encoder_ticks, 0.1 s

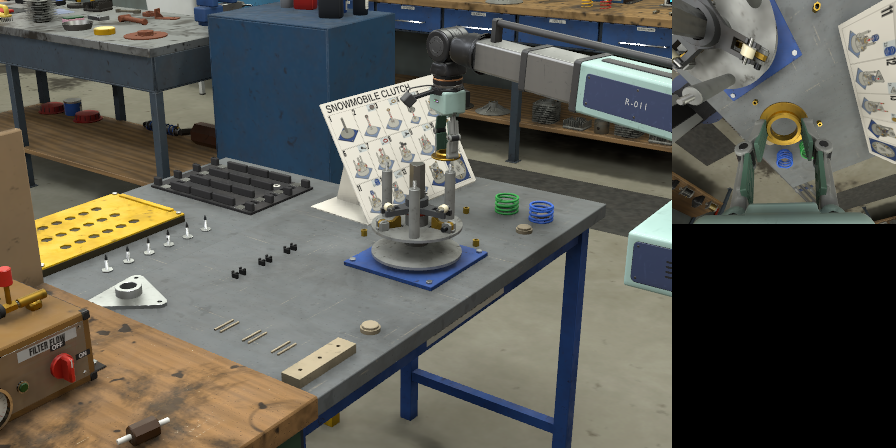R joints 13 93 108 109 0 -93 107, 709 -154 204, 0 0 -100, 86 -50 0, 42. Torso joints 701. Base. Camera -333 1516 795, 59 -72 -36, -78 -62 -2
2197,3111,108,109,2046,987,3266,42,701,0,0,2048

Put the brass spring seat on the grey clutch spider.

2123,3143,96,96,2049,953,3341,31,701,0,0,2048
